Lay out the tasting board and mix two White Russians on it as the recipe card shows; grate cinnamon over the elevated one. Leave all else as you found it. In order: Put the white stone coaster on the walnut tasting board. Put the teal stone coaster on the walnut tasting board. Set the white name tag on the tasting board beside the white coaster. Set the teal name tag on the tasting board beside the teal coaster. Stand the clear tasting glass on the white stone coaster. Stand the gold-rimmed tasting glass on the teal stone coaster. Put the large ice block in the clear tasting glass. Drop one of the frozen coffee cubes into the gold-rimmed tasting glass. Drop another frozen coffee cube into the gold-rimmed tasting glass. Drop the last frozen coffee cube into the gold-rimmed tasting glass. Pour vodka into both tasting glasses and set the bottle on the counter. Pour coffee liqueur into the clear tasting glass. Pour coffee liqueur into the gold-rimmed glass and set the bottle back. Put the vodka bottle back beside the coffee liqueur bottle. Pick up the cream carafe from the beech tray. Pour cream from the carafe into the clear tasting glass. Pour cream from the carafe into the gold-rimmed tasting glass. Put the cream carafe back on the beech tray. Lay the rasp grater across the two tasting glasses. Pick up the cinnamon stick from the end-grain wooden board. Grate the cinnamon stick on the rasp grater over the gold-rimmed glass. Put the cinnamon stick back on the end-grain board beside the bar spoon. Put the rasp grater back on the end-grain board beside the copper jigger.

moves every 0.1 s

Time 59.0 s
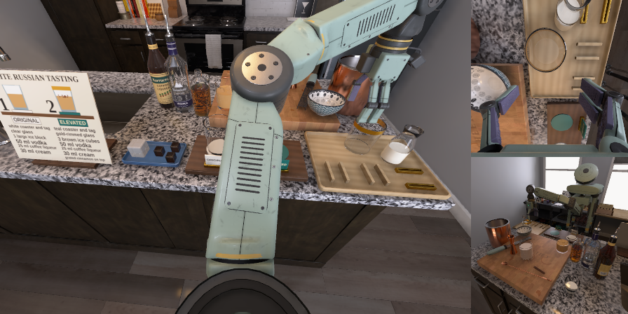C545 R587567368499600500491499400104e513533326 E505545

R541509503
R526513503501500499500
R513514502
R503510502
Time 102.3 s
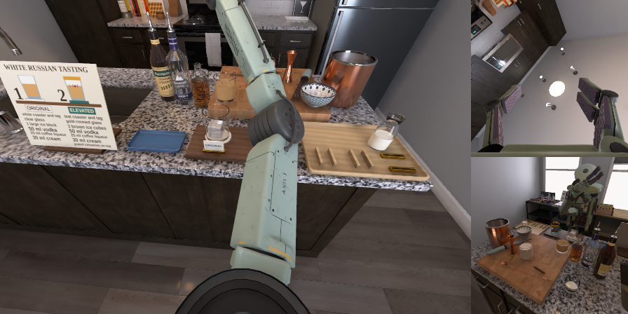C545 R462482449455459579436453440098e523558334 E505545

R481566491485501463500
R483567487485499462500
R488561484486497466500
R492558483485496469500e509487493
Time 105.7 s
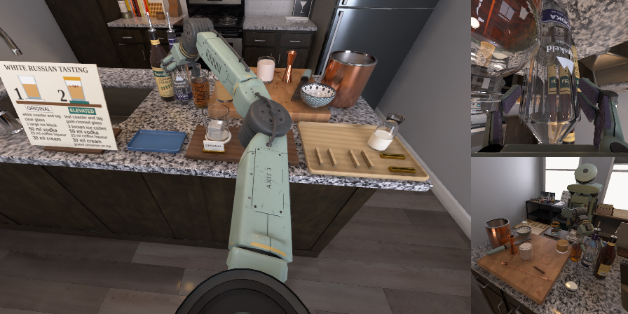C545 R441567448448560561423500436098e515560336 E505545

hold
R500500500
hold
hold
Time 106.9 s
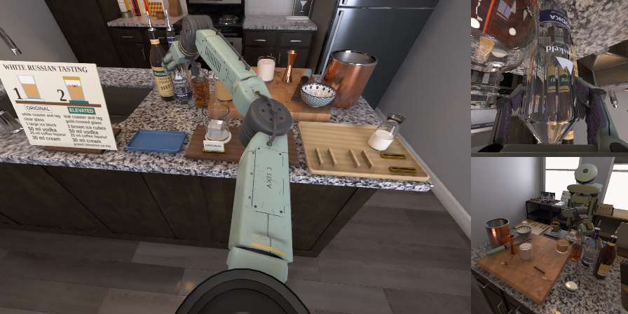C545 R441566447449560561423499436080e515559335 E505545

R496483475
R495486471500500500500
R495488468
R495489464e525492491
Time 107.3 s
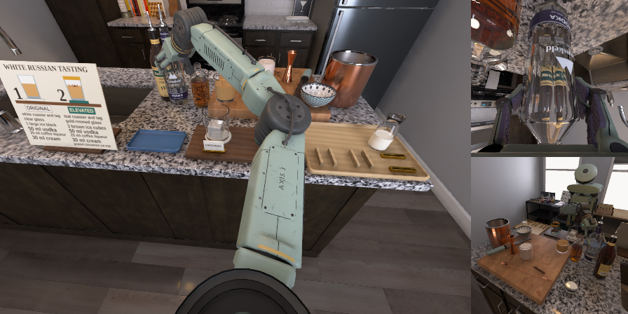C545 R438561435449560561423500436080e524556332 E505545

R496488460500499500500e526491489
R497488456500498500500e526490488
R499488453500497500500e527492487
R501488449497496503500e528494486
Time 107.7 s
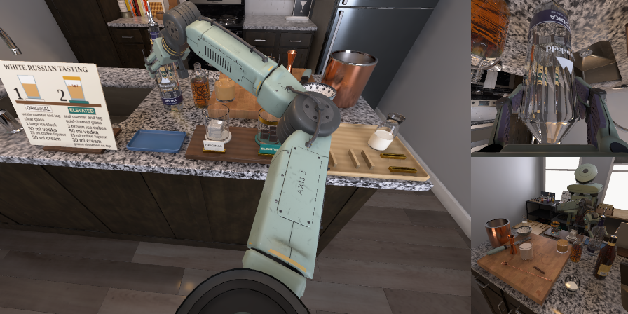C545 R437557418448560560424500435080e535552328 E505545

R503488447494495507500e530502486
R506490446491494510500e531510486
R508492445488493513500e530516487
R510493443485493515500e530524487
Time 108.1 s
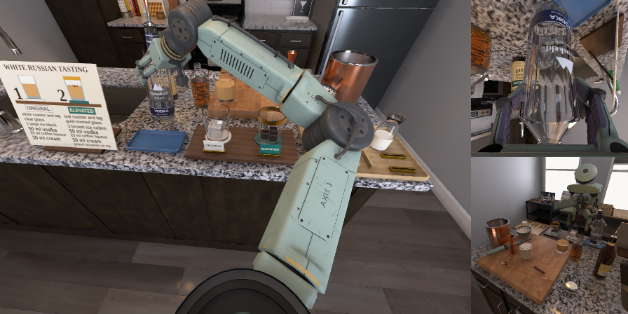C545 R439554395436559548431482430080e548555321 E505545

R511494445484493515500e528528487
R513496445483494516500e528531485
R515498445482495516500e528535483
R516500446481496516500e527539481
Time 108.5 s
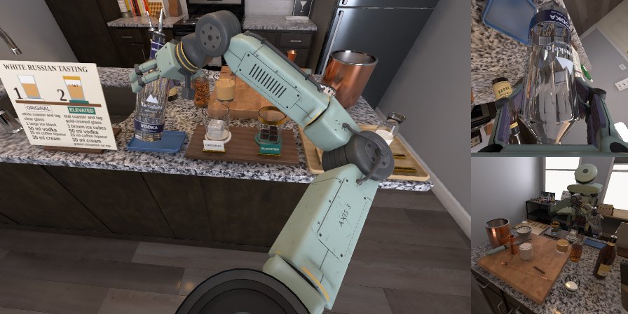C545 R444554372420553529444452433080e560568315 E505545

R517503447480497517500
R518507450479498518500e524546474
R518510452478499518500e522550470
R516511459479499516500e517548471
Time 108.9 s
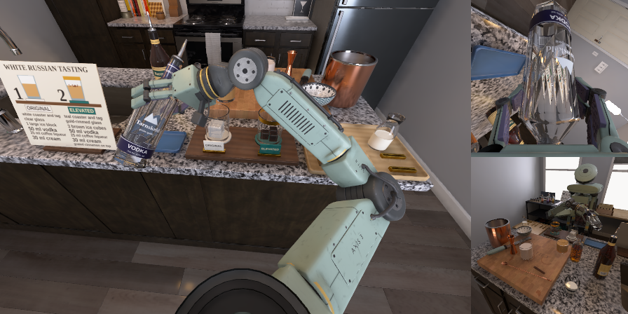C545 R450557353410541515458426447080e570586304 E505545

R512508471484500512500e510538477
R507505484490500508500e505525485
R504501493494500505500e503513492
hold
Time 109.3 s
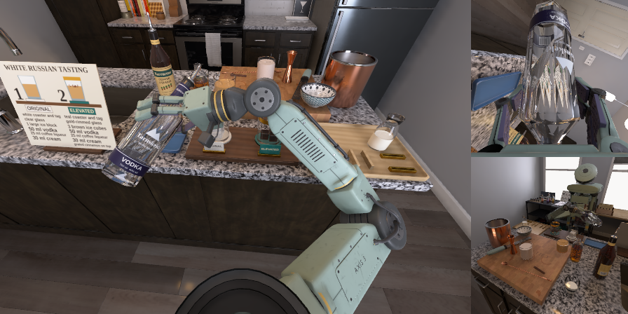C545 R454561342405529509470413461080e573597298 E505545

hold
hold
hold
hold
R499500498494500505500
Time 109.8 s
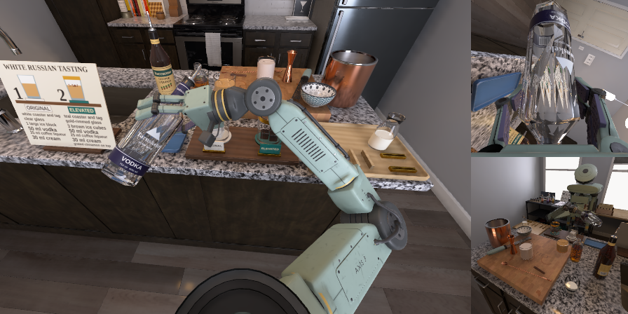C545 R454560342405529508470412463080e573597298 E505545

R498501497489500509500
R497502496483500514500
R498500496479500517500
R499498498476499519500e490537489
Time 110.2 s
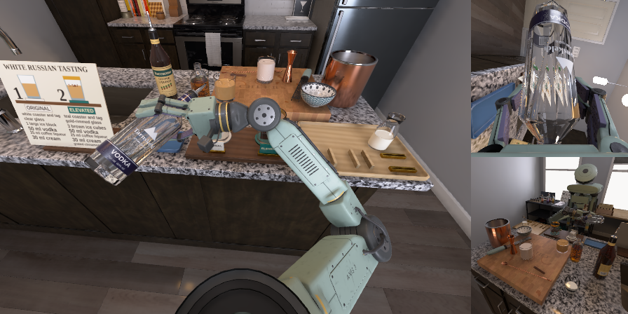C545 R453561341401510503489401486080e571608295 E505545

R502492502476499519500
R505482505476500518500
R507472508476501518500
R509465511476500519500
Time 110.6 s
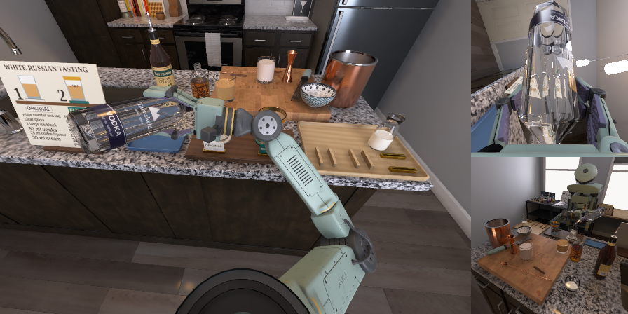C545 R455554344401485504516403521080e567619292 E505545

R510465512478500518500e496505502
R509472512482500514500e499501501
R507481508488500510500e500499500
R503489504e499501501
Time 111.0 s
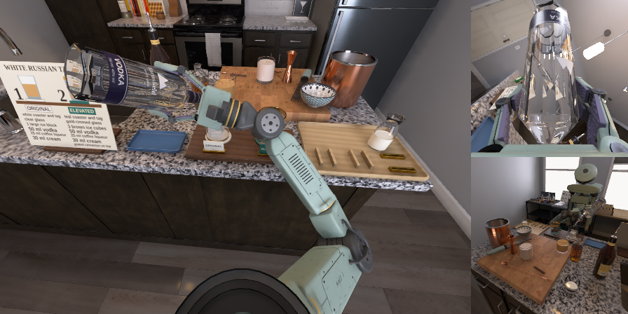C545 R459544348406468509532415542080e566620293 E505545

R501496501498500502500
hold
hold
hold
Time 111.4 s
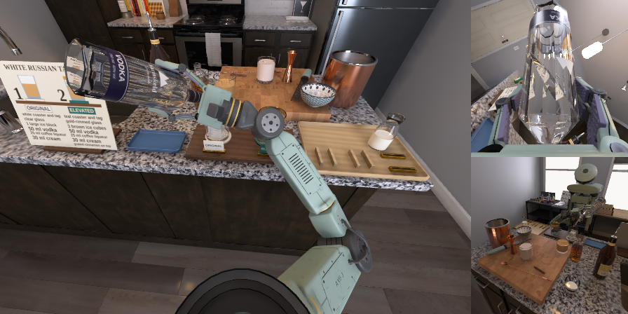C545 R459543348406468509533415542080e566621293 E505545

hold
hold
hold
hold
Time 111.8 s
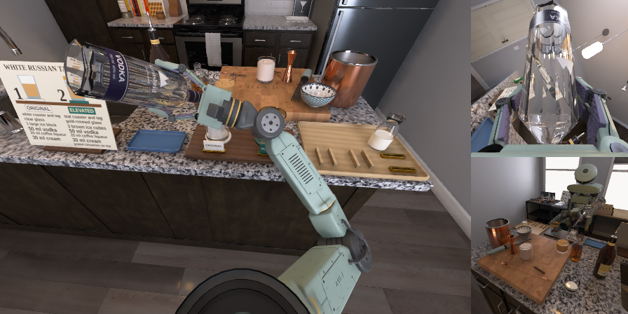C545 R459543348406468509533415542080e566621293 E505545

hold
hold
hold
hold
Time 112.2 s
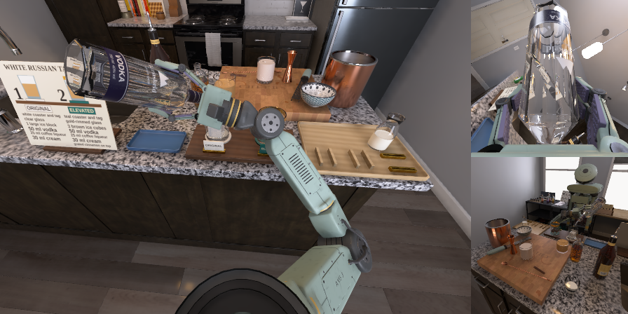C545 R459543348406468509533415542080e566621293 E505545

hold
hold
hold
hold
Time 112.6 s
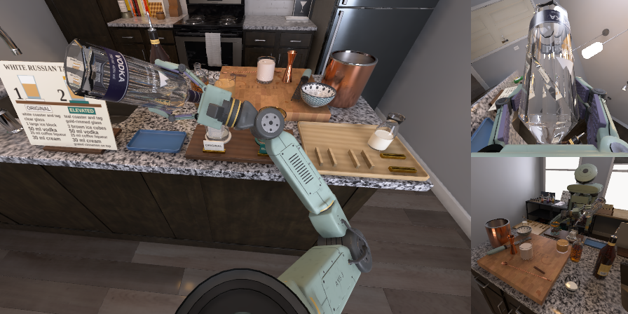C545 R459543348406468509533415542080e566621293 E505545

hold
hold
hold
hold
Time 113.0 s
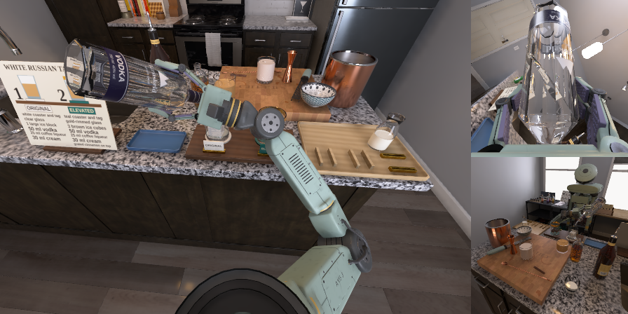C545 R459543348406468509533415542080e566621293 E505545

hold
hold
hold
hold
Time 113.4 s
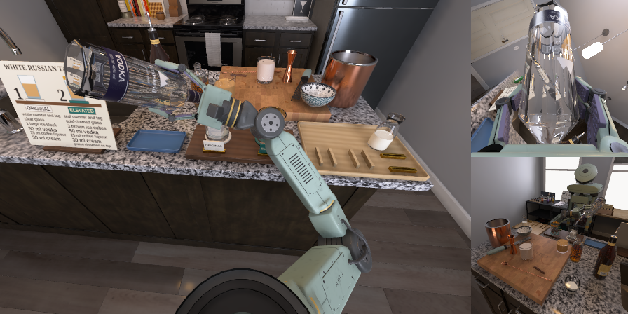C545 R459543348406468509533415542080e566621293 E505545

hold
hold
hold
hold
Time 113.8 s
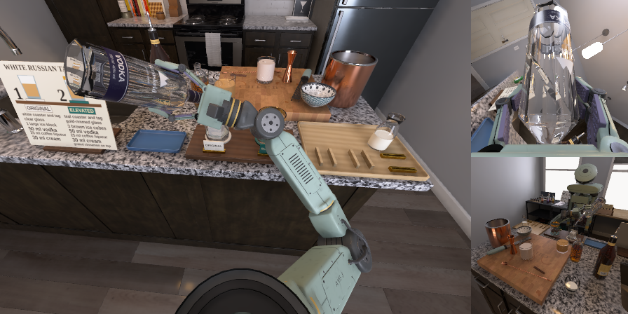C545 R459543348406468509533415542080e566621293 E505545

hold
hold
hold
hold
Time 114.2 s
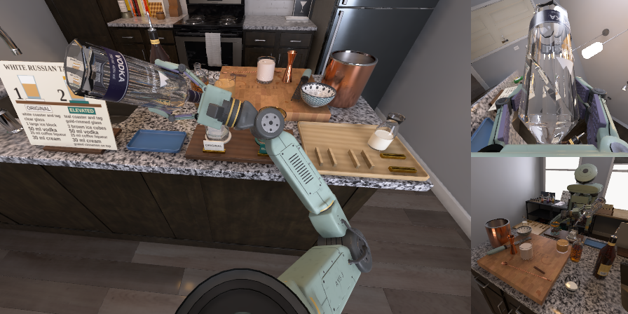C545 R459543348406468509533415542080e566621293 E505545

hold
hold
hold
hold
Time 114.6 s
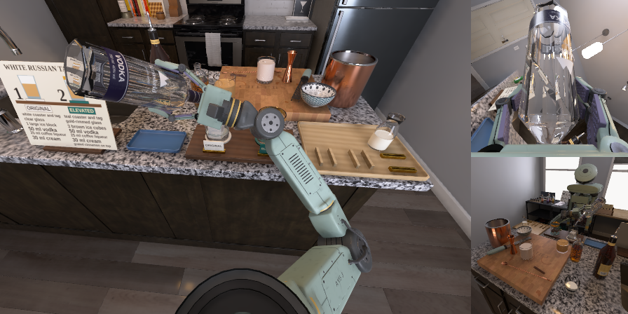C545 R459543348406468509533415542080e566621293 E505545

hold
hold
hold
hold
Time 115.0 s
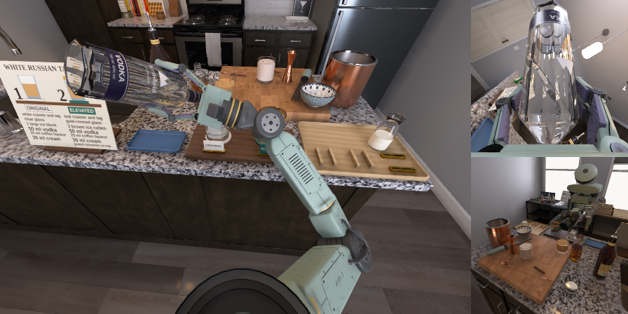C545 R459543348406468509533415542080e566621293 E505545

hold
hold
hold
hold
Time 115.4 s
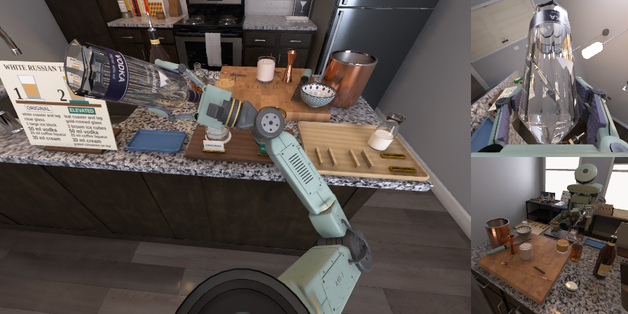C545 R459543348406468509533415542080e566621293 E505545

hold
R496505496504500497500
R493513491510500493500
R490524487517500487500
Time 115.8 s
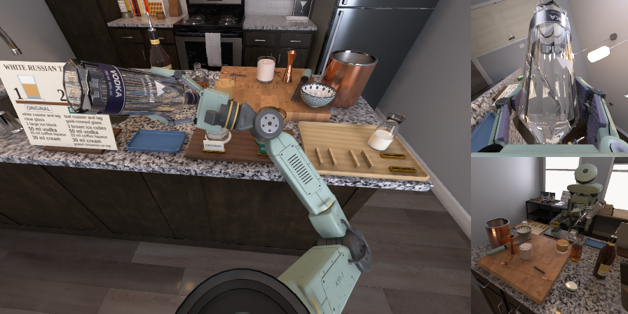C545 R457547346404474506526409533080e566621293 E505545

R490531486521500484500e506494497
R491534488523500482500e508490498
R496530491523501482500
R508518495519502484500
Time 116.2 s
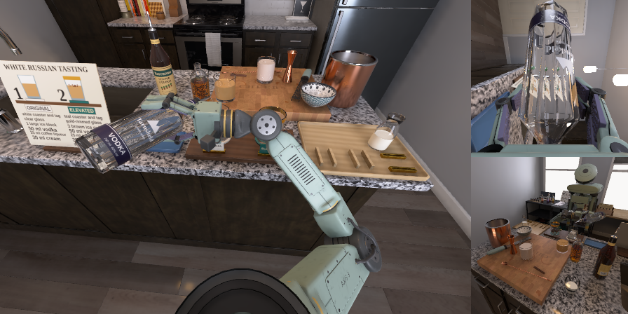C545 R455561341400501503499400498080e569617292 E505545

R522506498515504487500
R539499501509506492500
R551497503504508497500e516502467
R558497505499509501500e513510461
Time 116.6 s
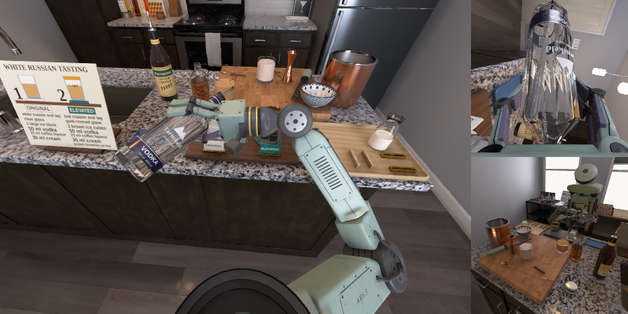C545 R469562342401512511487402486080e575613283 E505545

R555499505496508504500e508515463
R545498504491507510500
R533494504486505516500
R520483506481503521500
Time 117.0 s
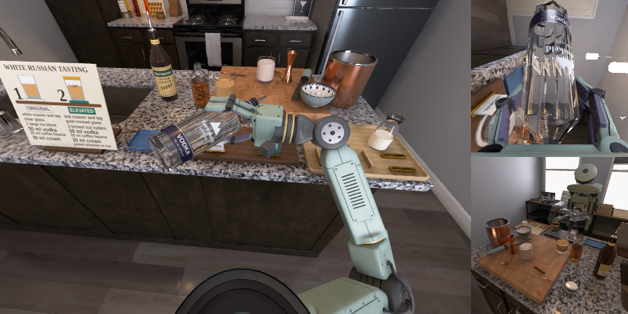C545 R489561344402500521500400500080e576621271 E505545

R513472507479501523500
R511464509479500524500e497505501
R513463511480500524500e499502501
R512469510484500519500
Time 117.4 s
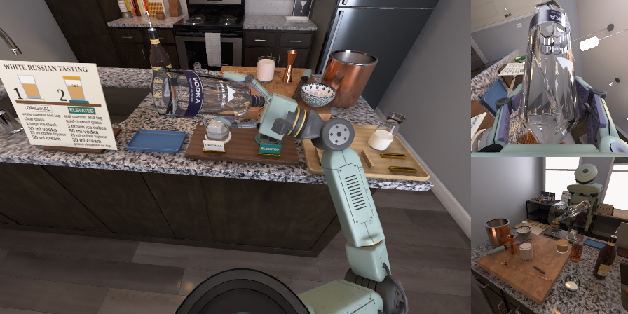C545 R493548347406477524529408526080e574624270 E505545

R509479507489500513500
R505488504494500507500
hold
hold
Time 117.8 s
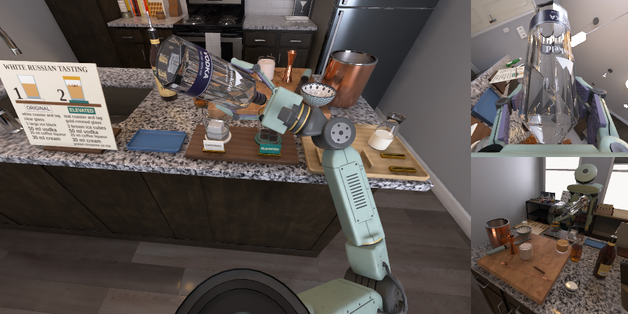C545 R496543349409469527540415535080e574624271 E505545

R500499500500501501500
hold
hold
R499498499
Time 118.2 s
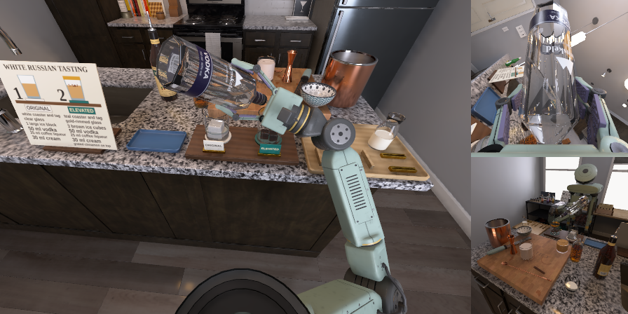C545 R496543350409468528540415534080e574624270 E505545

hold
hold
hold
hold
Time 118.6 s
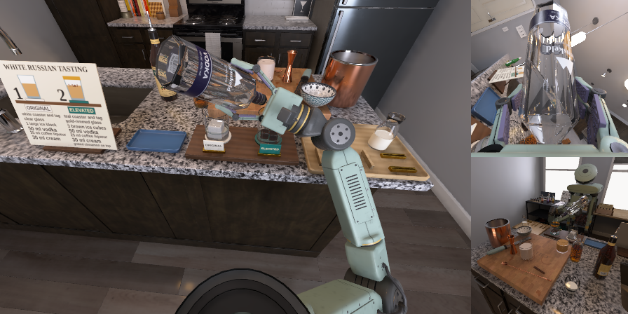C545 R496543349409468528540415534080e574624270 E505545

hold
hold
hold
hold
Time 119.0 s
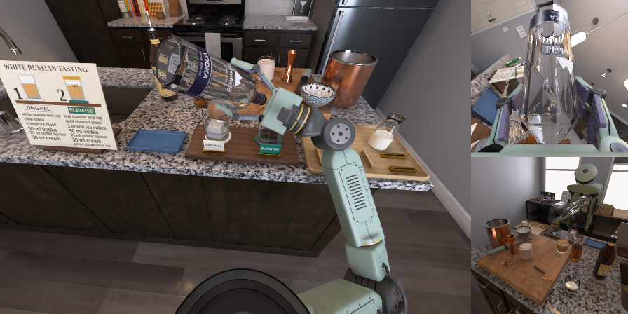C545 R496543349409468527540415534080e574624270 E505545

hold
hold
hold
hold
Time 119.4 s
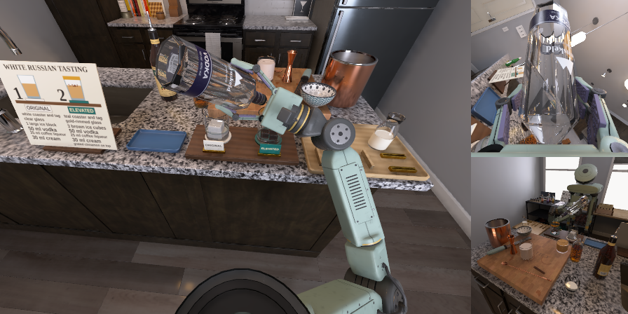C545 R496543349409468527540415534080e574624270 E505545

hold
hold
hold
hold
